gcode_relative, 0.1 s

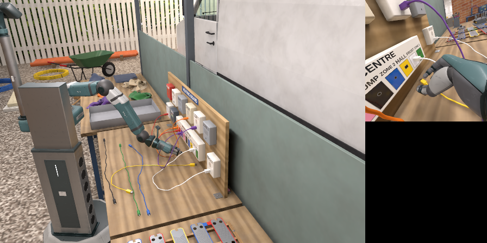R -73 -747 88, 41 -77 -50, -88 -47 -1, 15, tips 15 25 125, 15 68 126, 6 43 74. Base. Camera -1619 -940 964, 91 10 -40, 9 -100 -4

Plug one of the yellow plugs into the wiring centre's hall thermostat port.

G91 G1 X0.0 Y0.1 Z-2.7 A0.0 B0.0 C0.0 S15.4
